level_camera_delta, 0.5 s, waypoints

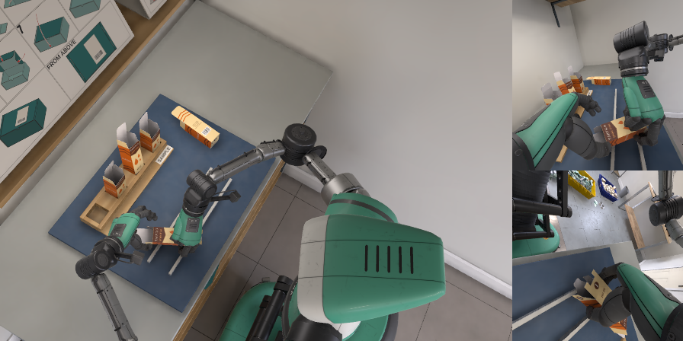R 23 1412 491, -27 95 16, 6 18 -98, 37, tips 16 21 124, 24 74 125, 6 73 125, -10 43 56, -22 42 51. L -70 1344 478, 51 84 18, -1 21 -98, 60, tips 15 -10 125, 24 -84 126, 6 -84 125, -10 -40 66, -21 -39 59. Base. Camera 2336, 14 88 45, 99 -16 0

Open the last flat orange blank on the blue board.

R500500500500500500485t502515497i498492498m500493498r500499501l501499501 L523524504502499500494t500495500i500503500m500502500r500499499l501500500 B500500500
